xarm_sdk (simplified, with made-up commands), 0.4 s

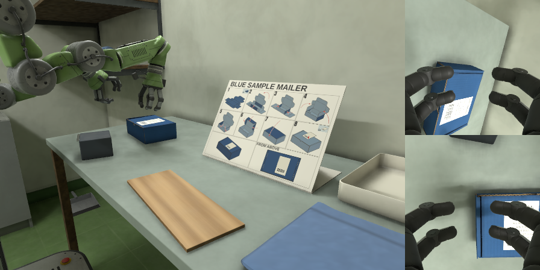R 512 -102 949, -25 3 -97, 8 100 1, 42, tips 19 -29 131, 18 29 131, -18 29 131, -18 -29 131. L 474 168 985, 67 16 -72, 70 19 69, 45, tips 18 31 131, 18 -30 130, -18 -31 131, -18 30 131. Base. Camera 18 -1109 1141, 59 76 -27, 79 -61 -2
right.set_servo_cartesian([512.1, -102.4, 948.7, 179.7, -14.8, 175.3])
right.set_gripper_position(284)
right.move_thumb(18.6, -28.7, 130.9)
right.move_index(18.4, 29.4, 131.2)
right.move_middle(-18.4, 29.3, 130.9)
right.move_ring(-18.4, -29.3, 131.1)
left.set_servo_cartesian([474.1, 168.4, 985.2, 136.2, 0.8, 104.4])
left.set_gripper_position(303)
left.move_thumb(18.2, 30.5, 130.6)
left.move_index(18.4, -30.5, 130.3)
left.move_middle(-18.4, -30.5, 130.7)
left.move_ring(-18.4, 30.4, 130.7)
base.move(0.0, 0.0, 0.0)

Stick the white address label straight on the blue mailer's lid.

right.set_servo_cartesian([515.5, -125.0, 958.2, 180.1, -15.0, 175.3])
right.set_gripper_position(285)
right.move_thumb(19.0, -29.1, 130.9)
right.move_index(18.4, 29.2, 131.1)
right.move_middle(-18.4, 29.6, 131.6)
right.move_ring(-18.4, -29.6, 131.9)
left.set_servo_cartesian([474.0, 168.6, 985.0, 136.2, 0.8, 104.4])
left.move_thumb(18.2, 30.2, 130.6)
left.move_index(18.4, -30.6, 130.2)
left.move_middle(-18.4, -30.6, 130.6)
left.move_ring(-18.4, 30.2, 130.8)
base.move(0.2, 0.0, 0.0)
